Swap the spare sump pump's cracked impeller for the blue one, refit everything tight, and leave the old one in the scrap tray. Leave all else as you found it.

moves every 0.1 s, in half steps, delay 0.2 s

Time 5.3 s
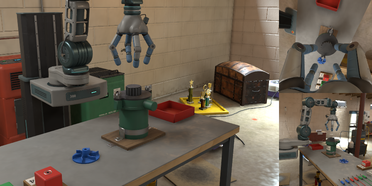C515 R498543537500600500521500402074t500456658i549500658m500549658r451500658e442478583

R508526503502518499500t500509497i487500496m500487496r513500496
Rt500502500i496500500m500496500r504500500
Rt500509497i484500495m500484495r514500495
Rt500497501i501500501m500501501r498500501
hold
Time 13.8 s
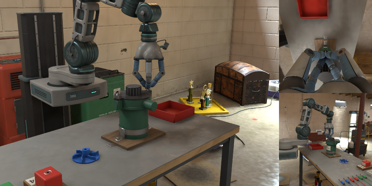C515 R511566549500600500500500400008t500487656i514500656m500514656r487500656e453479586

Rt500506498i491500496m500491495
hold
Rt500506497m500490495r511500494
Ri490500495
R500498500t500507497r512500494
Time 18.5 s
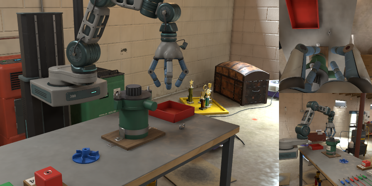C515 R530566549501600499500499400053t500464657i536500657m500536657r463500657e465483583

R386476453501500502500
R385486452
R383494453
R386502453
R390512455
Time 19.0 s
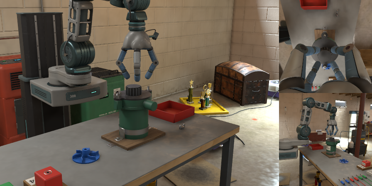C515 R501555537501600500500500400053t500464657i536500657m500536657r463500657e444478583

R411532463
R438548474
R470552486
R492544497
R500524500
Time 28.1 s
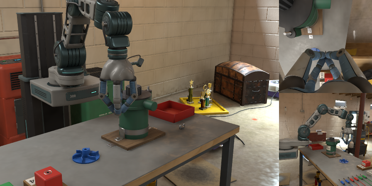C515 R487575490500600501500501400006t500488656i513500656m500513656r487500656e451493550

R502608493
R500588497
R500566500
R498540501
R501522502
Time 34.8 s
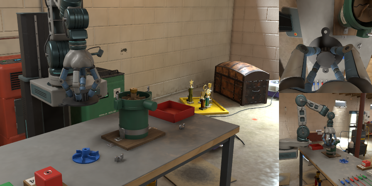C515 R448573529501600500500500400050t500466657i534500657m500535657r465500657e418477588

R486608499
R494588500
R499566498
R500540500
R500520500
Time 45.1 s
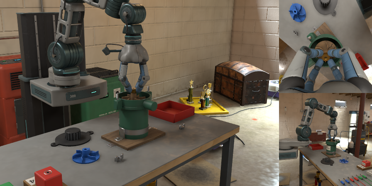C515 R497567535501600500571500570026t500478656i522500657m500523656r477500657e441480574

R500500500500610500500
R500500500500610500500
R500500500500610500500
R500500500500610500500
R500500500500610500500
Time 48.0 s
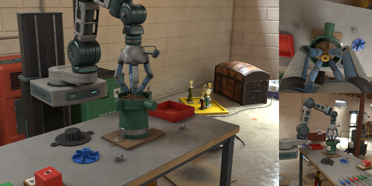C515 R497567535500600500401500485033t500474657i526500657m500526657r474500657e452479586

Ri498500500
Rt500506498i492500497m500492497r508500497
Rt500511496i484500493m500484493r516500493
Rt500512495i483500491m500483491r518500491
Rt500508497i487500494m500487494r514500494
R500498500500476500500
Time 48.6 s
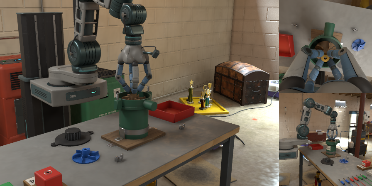C515 R497567535500600500401500485021t500480656i519500657m500520656r479500657e452479586

R500498500500432500500
R500498500500400500500t500508496i486500493m500486493r514500493
R498500501500390500500t500510495i484500491m500484492r517500491
R498500501500390500500t500511494i482500490m500482491r519500490
R497498500500390500500t500512494i481500489m500481490
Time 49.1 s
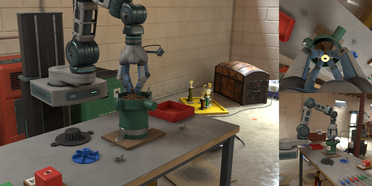C515 R498567535500600500423500437020t500480656i519500657m500519656r480500657e450479584

R499498498500390500500i481500490r519500490
R499498498500390500500
R499498498500388500500
R499498498502388499500
R499498498502390499500
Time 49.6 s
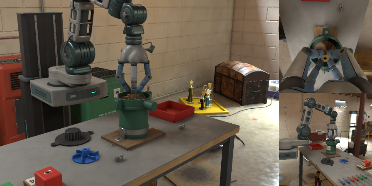C515 R498567535500600500514500401020t500481656i519500656m500519656r480500656e447479581

R499498498500390500500
R499498498500390500500
R499498498500390500500
R499498498500390500500
R499498498500390500500
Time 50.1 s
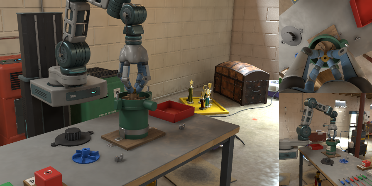C515 R498567535500600500592500461020t500481656i519500657m500519656r480500656e444480578

R499498498500390500500
R500498497499388498500
R500498497499388498500
R500498497500390500500
R500498497500390500500
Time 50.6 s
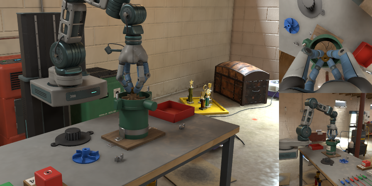C515 R497567535500600500581500559020t500481656i519500657m500519656r480500656e442480575

R500498497500390500500
R500498497499390498500
R502498499499390498500
R500498500500414500500
R500498500500456500500
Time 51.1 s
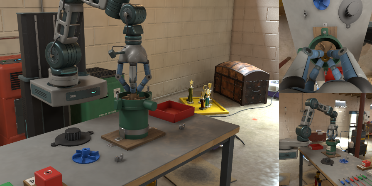C515 R497567535500600500492500600020t500481656i519500657m500519656r480500656e440481573

hold
Rt500509496i484500492m501485492r516500492
Rt500507497i487501493m501488494r513501493
R500498500500502500500t500504499i493500497m500494497r507500497
R500500500500504500500t500501500i499500500m500499500r501500500
R502500499500530500500t500498500i502500500m500502500r498500500
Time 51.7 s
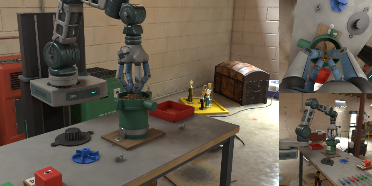C515 R497567535500600500463500593020t500480656i519500657m500519656r480500657e439481572

R500500500500572500500t500497500i503500500m500503500r497500500
R500500500500600500500t500497499i503500499
R500500500500608500500
R500500500500610500500t500499500i503500500m500502500r499500500
R500500500500610500500t500498501i503500501m500502500r498500500
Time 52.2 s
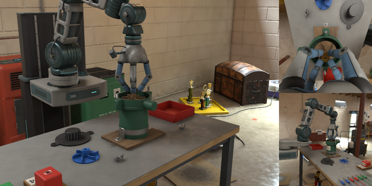C515 R497567535500600500508500600027t500477656i522500657m500523657r477500657e440481573

R500500500500610500500m500502500
R500500500500610500500t500498501e504498502
R500500500501610502500i501500500m500502500r499500500
R499500498502610499500i501500500
R501500502500610500500
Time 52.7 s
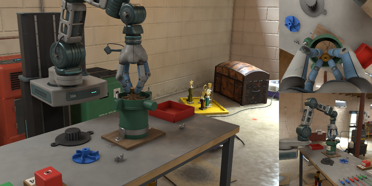C515 R497567535500600500584500554031t500475657i525500657m500525657r475500657e441480575

R501500502500610500500
R500500500500610500500
R499500498500610500500
R500498500500610500500
R500500500500610500500
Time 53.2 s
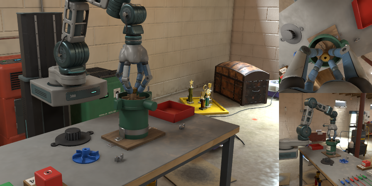C515 R498567535500600500585500447034t500474657i526500657m500527657r474500657e444479578

R500500500500610500500
R500500500500610500500
R500500500500610500500
R500500500500610500500
R500500500500608500500
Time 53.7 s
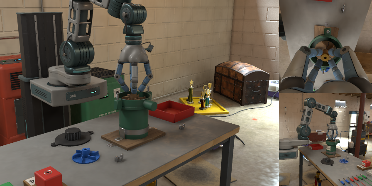C515 R497567535500600500499500400034t500474657i526500657m500527657r474500657e447479581

R498500501500608500500
R498500501500610500500
R500498500500610500500
R502498499500586500500
R500500500500542500500
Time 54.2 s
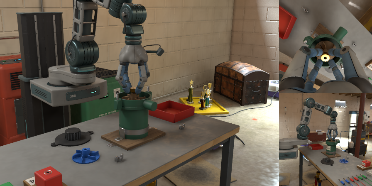C515 R497567535500600500414500448034t500474657i526500657m500527657r474500657e451479585

hold
hold
hold
Rt500505500i495500500m500490500r509500500
hold
Rt500505500r504500500
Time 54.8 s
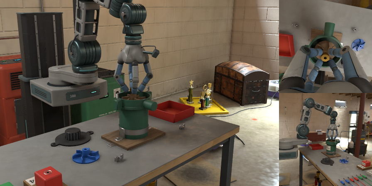C515 R497567535500600500401500485034t500474657i526500657m500527657r474500657e452479586

Ri495500500m500501500r499500500
Rt500500499i495500500
Rt500502499i499500499m500498499r502500499
Rt500506497i493500496m500489496r511500496
Rt500510496i488500493m500484493r516500493
R500500500500476500500t500511496i486500493m500484493r516500493
R500500500500432500500t500510496
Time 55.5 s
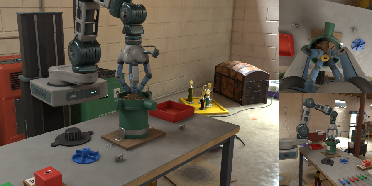C515 R497567535500600500401500484023t500479657i520500657m500520657r479500657e452479586

R500498500500402500500i486500493r516500492
R500498500500392500500t500511495i484500492m500482491r517500491
R500500500499390498500t500513494i482500491m500480490r519500490
R500500500499388498500i480500490m500479489r521500489
R500498500500388500500e482502482
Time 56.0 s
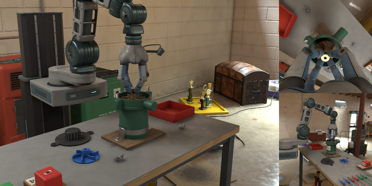C515 R497567535500600500429500429020t500480657i520500657m500519657r480500657e450479584

R500498500501390502500t500513493
R499498498500390500500
R500500500500390500500
R499498498500390500500
R499498498500388500500
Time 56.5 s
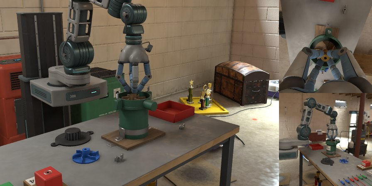C515 R498567535500600500524500403020t500480657i519500657m500519657r481500657e446479580

R499498498500388500500
R499498498501390502500
R499498498501390502500
R499498498500390500500
R499498498500390500500
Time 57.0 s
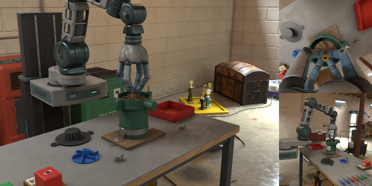C515 R498567535500600500592500461020t500480657i519500657m500519657r481500657e443480577

R499498498500390500500t500513494m500478488
R499498498500390500500
R499498498500390500500
R499498498500390500500
R499498498500390500500
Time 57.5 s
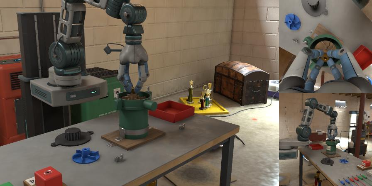C515 R498567535500600500575500567020t500480657i519500657m500519657r481500657e441480574

R499498498499390498500
R499498498499388498500
R500498497500414500500
R500500497500458500500
hold
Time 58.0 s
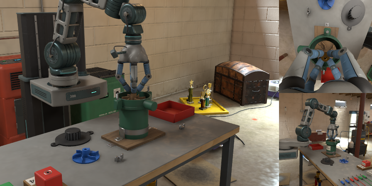C515 R497567535500600500481500598020t500480657i519500657m500519657r480500657e439481572

hold
R500498497500504500500t500509496i485499492m500483491r516499492
R500498497500514500500t500503499i495500498m500494498r505500498
R500500497500550500500t500499500i501500500m500501500r499500500
R502500499500590500500t500497500i503500500m500503500r497500500
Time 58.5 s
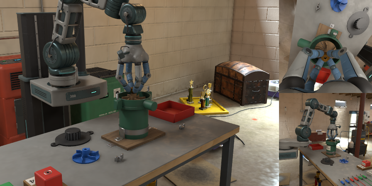C515 R497567535500600500464500593020t500480657i519500657m500519657r480500657e439481572

R502500499500610500500t500495500i505500500m500504500r496500500
R500500500500612500500m500503499
R498500501500610500500t500498500
R500500500500610500500m500503500r498500500
R500500500501610502500t500499500i501500500
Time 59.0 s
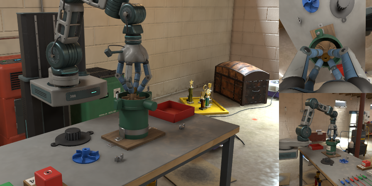C515 R497567535500600500538500593030t500475657i524500657m500524658r476500658e440480574

R501500502501610502500i501500500
R500500500500610500500i501500500
R500500500500610500500i501500500
R500500500500610500500e507500505
R500500500500610500500
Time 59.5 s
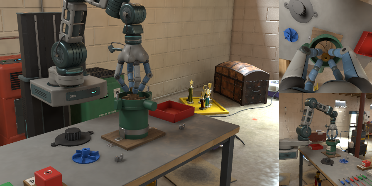C515 R497567535500600500599500516034t500474657i526500657m500526658r474500658e442480576

R500500500500610500500
R500500500500610500500
R500500500501610502500
R500500500500610500500
R500500500500610500500
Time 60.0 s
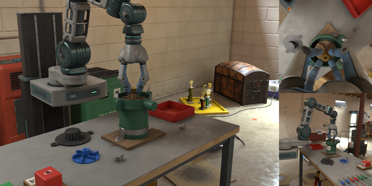C515 R497567535500600500565500424034t500474657i526500657m500526658r474500658e444479579

R500498500500610500500
R500498500500610500500
R500500500500610500500
R500500500500610500500
R500500500500610500500
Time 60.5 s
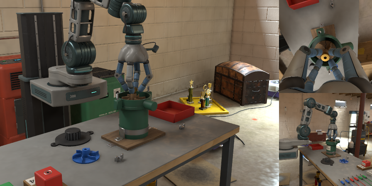C515 R497566535500600500469500405034t500474657i526500657m500526658r474500658e448479582

R500500500500608500500
R500500500500602500500
R500500500500564500500
R500500500498524501500
hold
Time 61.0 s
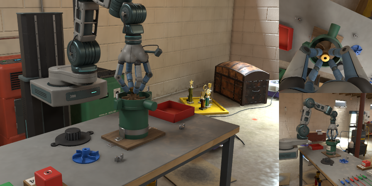C515 R497567535500600500403500475034t500474657i526500657m500526658r474500658e452479586

hold
Rt500505500i494500500m500495500r506500500
Rt500510500i490500500
Rt500504500i495500500m500495500
Rt500505500i495500500m500495500r506500500
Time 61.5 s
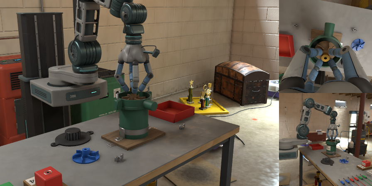C515 R498567535500600500401500485032t500475657i525500657m500526658r475500658e452479586

Rt500499500i500500499m500494500r501500500
Rt500506497i491500496m500492496r509500496
Rt500511495i483500492m500485492r517500491
Rt500516492i477500488m500480488r522500487
R500500500500492500500t500514493i479500489
R499498498500454500500
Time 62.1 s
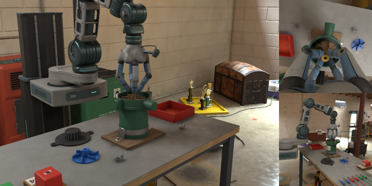C515 R498567535500600500401500485020t500481657i519500657m500520657r480500658e452479586

R499498498500414500500r521500489
R499498498502394499500e480498483
R499498498502390499500
R499498498500388500500
R499498498500390500500
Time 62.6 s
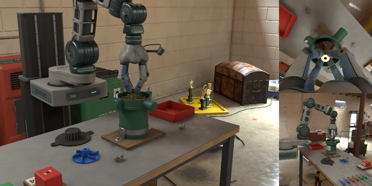C515 R498567535500600500429500429020t500481657i519500657m500519657r480500657e450479584

R499498498500390500500
R499498498500390500500
R499498498500390500500
R499498498500390500500
R499498498500390500500
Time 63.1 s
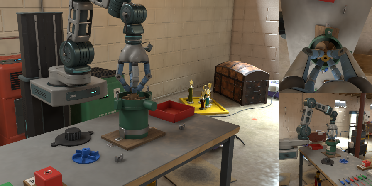C515 R498567535500600500524500403020t500481657i519500657m500519657r480500657e446479581

R499498498500388500500
R499498498500388500500
R499498498500390500500
R500498497500390500500i479499489r521499489
R500498497500390500500i479499489r521499489
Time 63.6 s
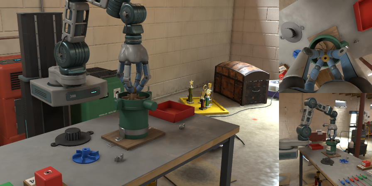C515 R497567535500600500596500471020t500481657i519500657m500520657r480500657e443479578

R500498497500390500500i479499489r521499489
R499498498500390500500i479499489r520499489
R499498498499388498500i479499489r521499489
R502498499499388498500i479499489r521499489
R502498499500390500500i479498489m501480489r521498489
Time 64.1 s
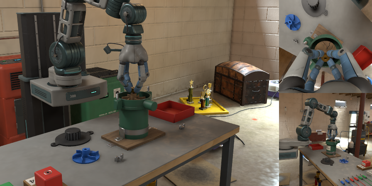C515 R497567535500600500575500566020t500481657i519500657m500520657r480500657e441480575

R500498500500390500500i479498489m501480489r521498489
R500498500499390498500i479498489m501480489r521498489
R500500500500396500500i479498489m501480489r521498489
R500500500500434500500i479498489m501480489r521498489
R500500500500476500500i479498489m501480489r521498489
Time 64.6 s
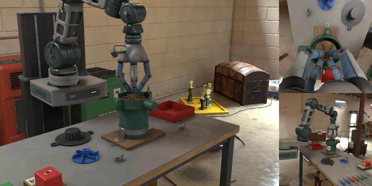C515 R497566535500600500492500600020t500481657i519500657m500520657r480500657e439481573

Ri479498489m501480489r521498489
Ri479498489m501480489r521498489
R500498500i479498489m501480489r521498489
R500490500i479498488m501480489r521498489
R500480500i479498488m501480489r521498489
R500468500i479498489m501480489r521498489
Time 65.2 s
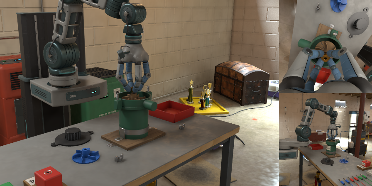C515 R497566535500600500463500593020t500481657i519500657m500520657r480500657e439481572

R500458503500502500500t500513494i479498489m501480489r521498489
R500460521500508500500i479498489m501480489r521498489
R499472545500518500500i479498489m501480489r521498489
R499486575500534500500i479498489m501480489r521498489
R498500596500548500500i479498489m501480489r521498489
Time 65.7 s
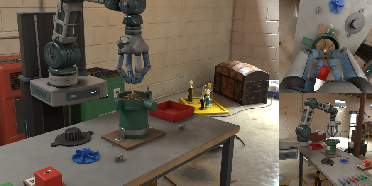C515 R497558536500600500466500594020t500481657i519500657m500520657r480500657e437480574

R498516608501560502500i479498489m501480489r521498489
R497532610501568502500i479498489m501480489r521498489
R498552602503574500500i479498489m501480489r521498489
R497570592502578499500i479498489m501480489r521498489e499500514
R499586575502580499500i479497489m501480489r521497489
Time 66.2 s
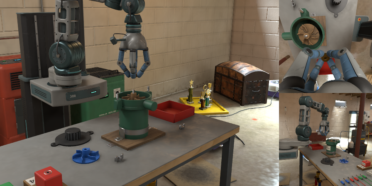C515 R497560561500600499512501599020t500481657i519500657m500520657r480500657e431477585

R498598559501580502500i479497489m501480489r521497489
R500608543503576500500i479497489m501480489r521497489
R501612528502568499500i479497489m501480489r521497489
R499608517502558499500i479497489m501480489r521497489e579514493
R499602508500546500500i479497489m501480489r521497489e576522484
